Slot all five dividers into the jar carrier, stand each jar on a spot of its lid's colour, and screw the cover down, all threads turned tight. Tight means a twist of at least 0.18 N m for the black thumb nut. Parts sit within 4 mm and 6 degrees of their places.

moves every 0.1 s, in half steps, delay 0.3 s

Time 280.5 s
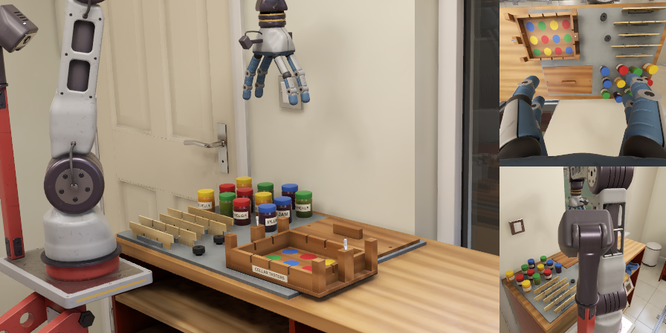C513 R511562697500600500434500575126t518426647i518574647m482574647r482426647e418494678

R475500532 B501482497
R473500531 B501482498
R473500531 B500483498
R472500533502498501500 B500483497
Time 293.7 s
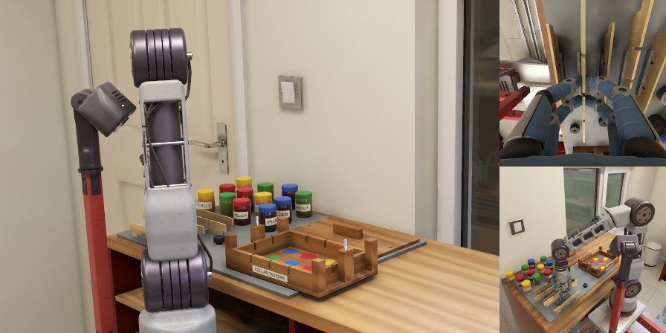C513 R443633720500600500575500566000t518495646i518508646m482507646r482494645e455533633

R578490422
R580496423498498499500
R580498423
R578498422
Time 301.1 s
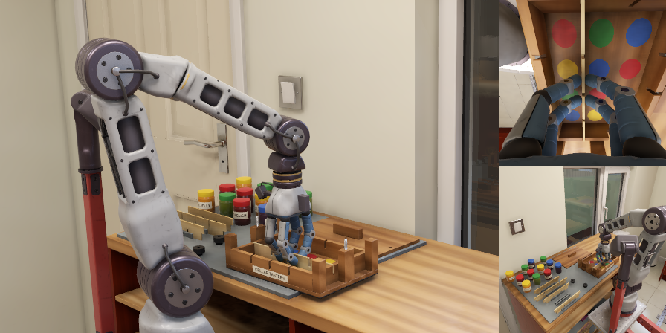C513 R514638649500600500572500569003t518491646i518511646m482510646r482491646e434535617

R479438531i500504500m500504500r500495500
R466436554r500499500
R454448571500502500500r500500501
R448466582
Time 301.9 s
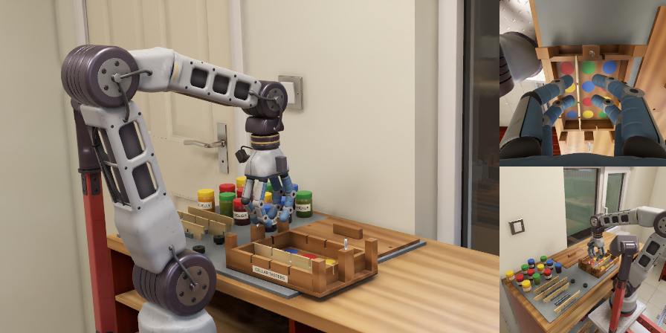C513 R504621665501600499573500569027t518479646i518522646m482521646r482478647e432537606

R443510591
R441512590502502501500
R441514590
R443516591
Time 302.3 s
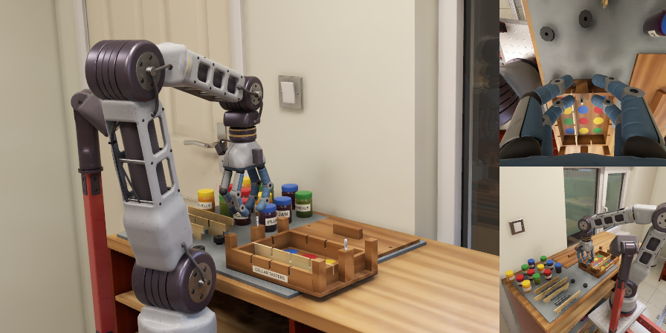C513 R491621686500600499573500568027t518479646i518522646m482521646r482479647e443535606

R443516591501502503500
R443516591
R444516589
R445518587
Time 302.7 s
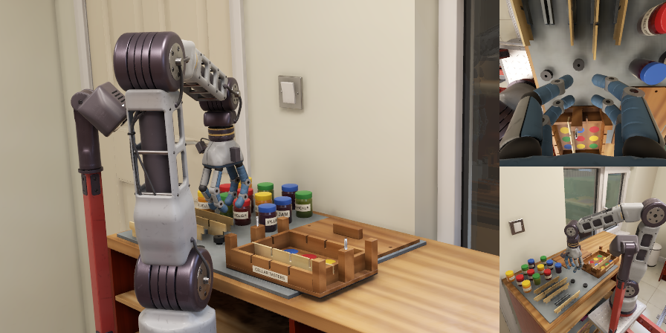C513 R480623703501600499574500568027t518479646i518522646m482521646r482479647e453533616

R448520582502502501500
R455522574
R465524556
R474528540
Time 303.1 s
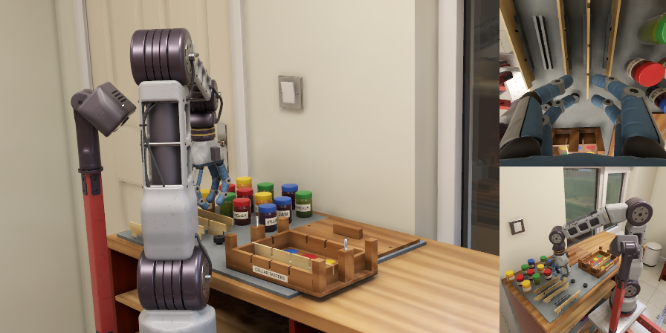C513 R466627724501600499574500567027t518479646i518522646m482521646r482479647e457533633

R486524523
R495518509
R499508502
R500504500
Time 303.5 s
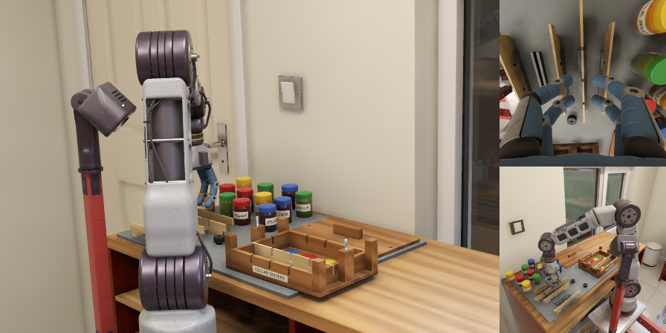C513 R460632735501600499575500566027t518479646i518522646m482521646r482479647e457534646

hold
R500500500
hold
hold
hold
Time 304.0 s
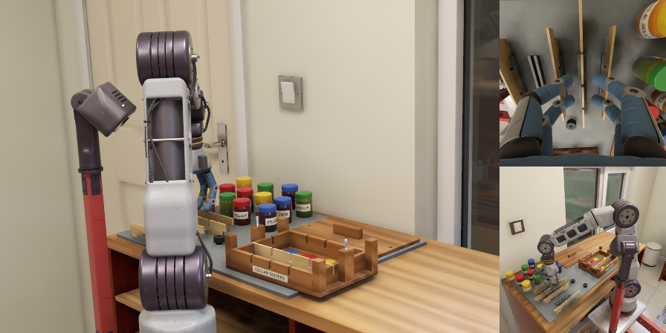C513 R459634735500600500575500566027t518479646i518522646m482521646r482479647e457535648

R500512500t500503500i500498500m500497500r500504500
R500526500t500504500i500496500m500496500r500505500
R499530502t500504501r500505500
R499526502t500504500i500496500m500496500r500505499
R500518500t500505500i500496500m500496500r500505500
R500510500t500506500i500496500m500496500r500505500
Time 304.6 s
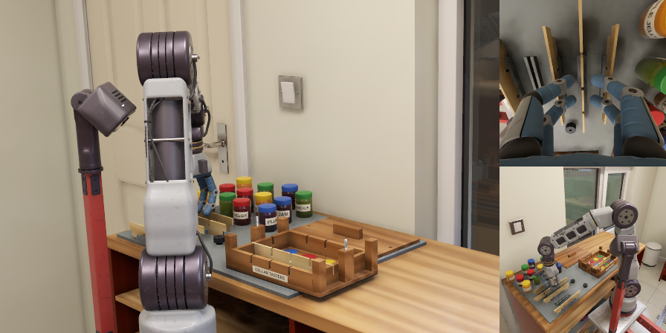C513 R459637735500600500575500566022t518482646i518520646m482519646r482482647e457535649

R500504500t500505500i500496500m500496500r500504500
Rt500505500i500496500m500496500r500505500
Rt500505500i500496500m500496500r500505500
Rt500505500i500496500m500496500r500505500
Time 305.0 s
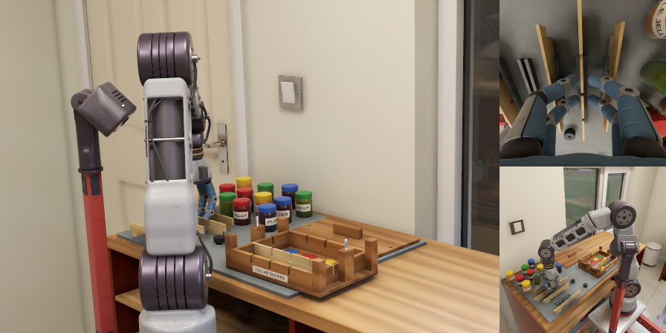C513 R459641736500600500575500566011t518488647i518515646m482514646r482488647e457535651

Rt500504500i500496500m500496500r500505500
Rt500500499i500496500m500501500r500501500
Rt500507497i500492497m500492497r500509496
Rt500518490i500477487m500476487r500524486
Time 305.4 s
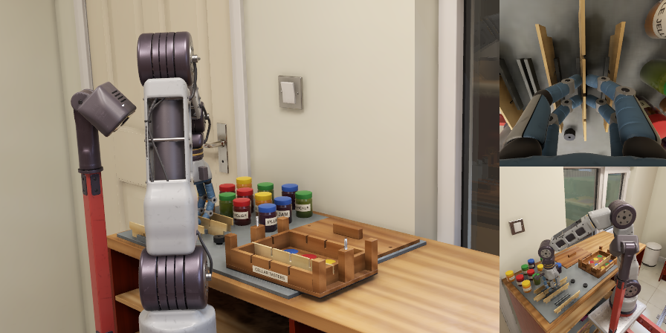C513 R459641736500600500575500566002t518493647i518511647m482511647r482493647e457535651

R500498500t500527483i500465476m500463476r500536474
R500480500t500528481i500462473m500461472r500538471
R503458499m500462473
R510432489i500463474
R521418473t500527483
R541428452
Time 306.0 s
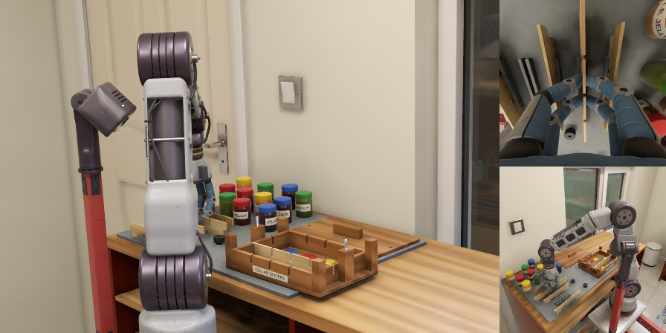C513 R459639735500600500575500566000t518495646i518509646m482508646r482495646e457535650

R558450432
R568470421
R571482418
R571490416498498499500
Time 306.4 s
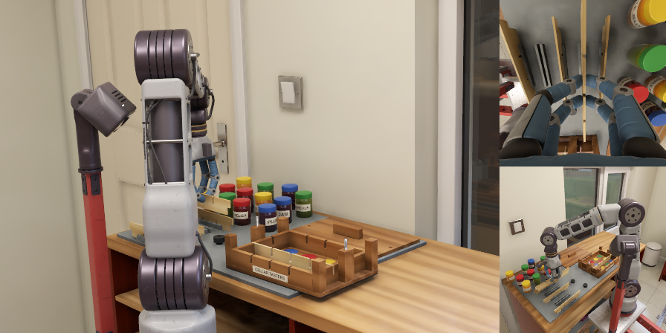C513 R464624730500600500575500566000t519496645i518509646m482508646r482495646e457533639

R570494413
R572498414
R571498416
R571496416
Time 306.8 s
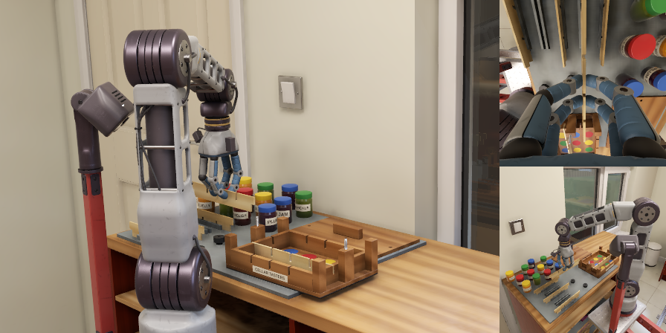C513 R479619713500600500574500567000t519496646i518509646m482508645r482495646e455532623

R574496415498498499500
R574496415
R573498416
R571500416
